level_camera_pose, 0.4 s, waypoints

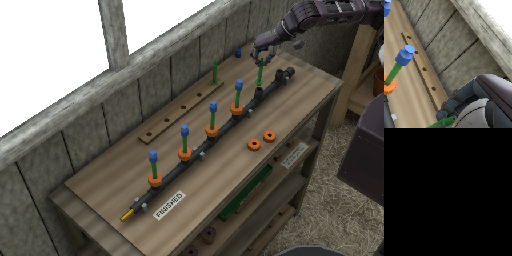R 219 879 1071, -1 100 1, -98 -1 20, 5, tips 13 30 104, 19 47 105, 6 48 105, -9 36 47, -18 35 43. Base. Camera 1960, 0 74 67, 100 -1 0
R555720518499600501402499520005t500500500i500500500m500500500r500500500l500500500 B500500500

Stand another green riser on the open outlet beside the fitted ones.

R556719518500600500402500520000t501509497i499496498m500495498
